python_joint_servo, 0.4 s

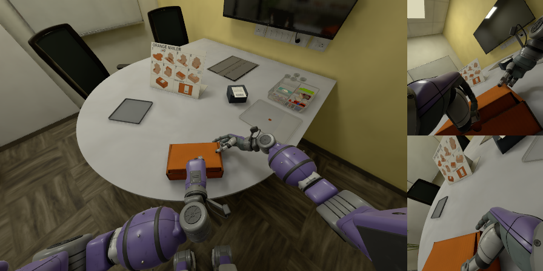R joints 35 33 -28 77 96 -46 28, 488 -105 823, -14 95 -28, 88 -1 -47, 54, tips 15 -1 124, 15 92 126, 6 44 74, -10 40 66. L joints 34 24 -79 119 -50 -83 82, 368 -19 866, 54 -5 -84, -84 0 -54, 0, tips 17 -40 106, 20 -50 107, 7 -45 63, -10 -43 56. Torso joints 479. Base. Head -6 52. Camera 137 -8 1362, 61 -6 -79, -11 -99 0
right.servo_j([0.616, 0.576, -0.497, 1.338, 1.668, -0.798, 0.492])
right.gripper.move(0.054)
right.move_thumb(0.015, -0.001, 0.124)
right.move_index(0.015, 0.092, 0.126)
right.move_middle(0.006, 0.044, 0.074)
right.move_ring(-0.010, 0.040, 0.066)
left.servo_j([0.597, 0.411, -1.380, 2.072, -0.866, -1.448, 1.429])
left.gripper.move(0.000)
left.move_thumb(0.017, -0.040, 0.106)
left.move_index(0.020, -0.050, 0.107)
left.move_middle(0.007, -0.045, 0.063)
left.move_ring(-0.010, -0.043, 0.056)
torso.move(0.479)
base.move(0.000, 0.000, 0.000)
head.move(-0.105, 0.908)

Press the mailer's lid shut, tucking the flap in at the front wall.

right.servo_j([0.614, 0.573, -0.493, 1.330, 1.671, -0.797, 0.476])
right.gripper.move(0.049)
right.move_thumb(0.007, 0.004, 0.124)
right.move_index(0.015, 0.092, 0.125)
right.move_ring(-0.010, 0.040, 0.067)
left.servo_j([0.639, 0.453, -1.304, 2.034, -0.649, -1.380, 1.415])
left.move_thumb(0.018, -0.041, 0.104)
left.move_middle(0.007, -0.045, 0.061)
left.move_ring(-0.010, -0.044, 0.054)
head.move(-0.105, 0.906)
